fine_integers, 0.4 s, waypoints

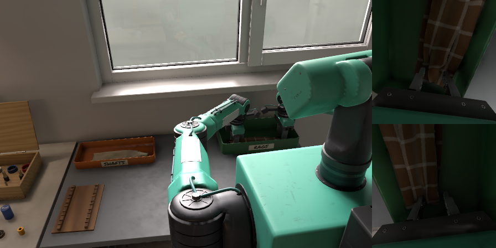R 785 -251 20, 3 1 -100, 100 -4 3, 44. L 784 -30 27, 17 0 -99, -98 4 -17, 42. Base. Camera -316 307 829, 85 -10 -52, -14 -99 -4
78462,-25118,2011,22569,21654,369,4378,78386,-3042,2744,-20834,21750,-1802,4212,0,0,0

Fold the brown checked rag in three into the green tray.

78112,-25123,1773,22536,21632,483,4406,78100,-3041,2804,-20890,21813,-1779,4213,-11,-60,4
